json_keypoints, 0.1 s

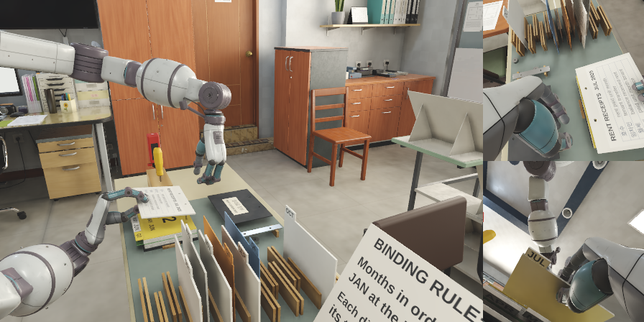R 474 337 892, 93 36 4, -6 4 100, 0, tips 21 49 152, 33 68 154, 7 67 154. L 637 441 931, -43 29 -86, -47 73 49, 18, tips 21 -39 153, 30 -77 154, 6 -77 155. Base. Camera 751 -590 1351, 2 94 -34, 100 -2 -2
{"right": {"points": [361.7, 294.3, 886.9, 474.3, 336.6, 882.2, 473.1, 337.4, 902.1], "thumb": [21.4, 48.8, 152.5], "index": [33.2, 67.8, 154.3], "middle": [7.4, 66.7, 154.1]}, "left": {"points": [688.5, 405.8, 1033.8, 628.3, 454.7, 940.4, 646.1, 427.2, 922.0], "thumb": [21.0, -39.1, 153.4], "index": [29.7, -77.1, 154.1], "middle": [6.0, -76.9, 154.8]}, "base": [0.0, 0.0, 0.000]}

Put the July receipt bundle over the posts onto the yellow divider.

{"right": {"points": [361.7, 294.3, 880.9, 474.3, 336.6, 876.2, 473.1, 337.4, 896.1], "thumb": [24.7, 71.8, 143.5], "index": [31.3, 55.7, 149.1], "middle": [8.0, 54.2, 147.8]}, "left": {"points": [688.5, 405.5, 1033.9, 628.4, 454.5, 940.5, 646.1, 427.0, 922.1], "thumb": [21.4, -38.5, 152.9], "index": [29.6, -77.3, 154.1], "middle": [6.0, -77.6, 154.3]}, "base": [-0.1, 0.0, 0.000]}
